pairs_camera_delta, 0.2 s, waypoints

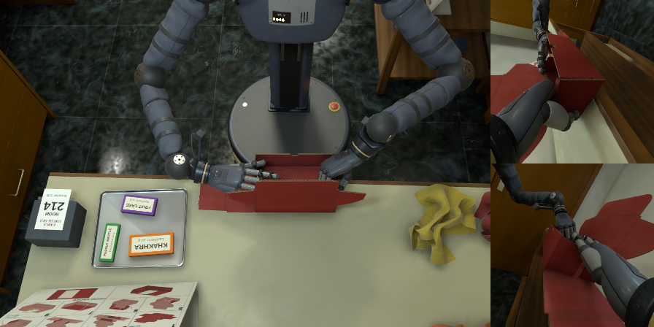R 32 57 1307, 72 35 60, 65 -4 -76, 30, tips 58 103 74, 27 144 97, 4 153 102, -17 144 98, -40 123 85. L 237 78 1259, 3 89 45, 100 1 -8, 3, tips 16 -38 122, 22 -56 124, 4 -56 124, -12 -57 121, -27 -56 109. Base. Camera 1218, -7 -42 -90

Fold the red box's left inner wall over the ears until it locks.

R: position x=+1 y=+2 z=+7 rotation rx=+1.0 ry=-0.3 rz=-0.1 grip=+1 thumb thumb_x=-1 thumb_y=-1 thumb_z=+1 index index_x=+0 index_y=+0 index_z=+0 middle middle_x=+0 middle_y=+0 middle_z=+0 ring ring_x=+0 ring_y=+0 ring_z=+0 little little_x=-1 little_y=-3 little_z=+4 | L: position x=+1 y=+4 z=+6 rotation rx=+0.0 ry=-0.3 rz=-0.2 grip=-3 thumb thumb_x=+3 thumb_y=-28 thumb_z=-13 index index_x=-2 index_y=+14 index_z=-6 middle middle_x=+1 middle_y=+10 middle_z=-5 ring ring_x=+1 ring_y=+4 ring_z=-1 little little_x=+0 little_y=+2 little_z=+0 | base forward=+0 left=+0 turn_left=+0.0
